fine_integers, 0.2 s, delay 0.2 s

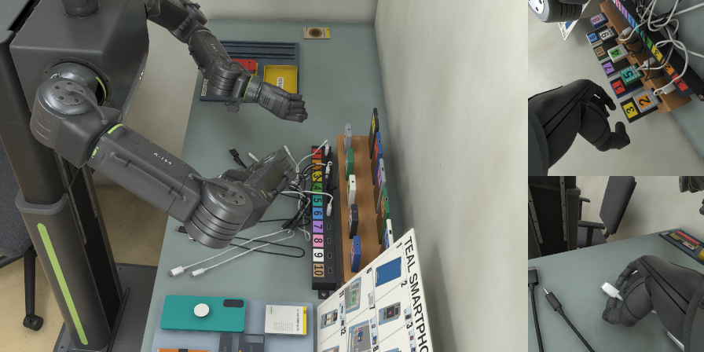R 302 -1 17, -32 -18 -93, -53 85 2, 12, tips 15 22 91, 15 56 91, 5 36 62, -8 34 55, -18 33 50. L 465 180 165, 80 48 -35, -52 85 -1, 13, tips 14 -22 90, 14 -57 91, 5 -36 62, -8 -34 56, -18 -33 50. Base. Camera 492 -991 1109, -7 70 -71, 99 11 0
30244,-109,1677,7720,-26584,1228,1152,1452,2223,9062,1481,5642,9149,548,3628,6191,-838,3413,5542,-1814,3266,5003,46541,17995,16512,-5300,18683,3563,1264,1423,-2161,9017,1427,-5734,9149,547,-3636,6247,-848,-3383,5560,-1799,-3318,5017,0,0,0

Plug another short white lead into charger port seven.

29956,415,1483,5971,-26809,-930,1180,1461,2138,9067,1480,5648,9145,550,3629,6202,-840,3416,5542,-1775,3315,4971,46536,17991,16515,-5297,18680,3569,1266,1367,-2107,9050,1451,-5756,9147,549,-3704,6236,-850,-3388,5590,-1723,-3333,5017,-11,-17,-1
